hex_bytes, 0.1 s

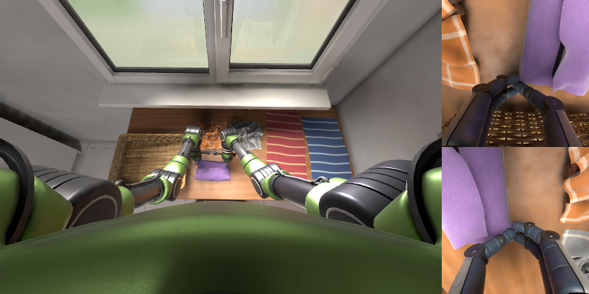R 38 1000 295, 0 100 0, 5 0 100, 0, tips 0 -9 144, 12 4 146, -12 4 147. L -142 1000 306, 0 100 0, -6 0 -100, 0, tips 0 7 145, 12 -3 146, -12 -3 146. Base. Head 0 69. Camera 1027, 0 93 36, 100 0 0

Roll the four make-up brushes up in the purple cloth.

8017CE7A47907EA7FDFFF80080080080080080080080080080183D7AA8717F9800FFF800800800800800800800800800800800800800800
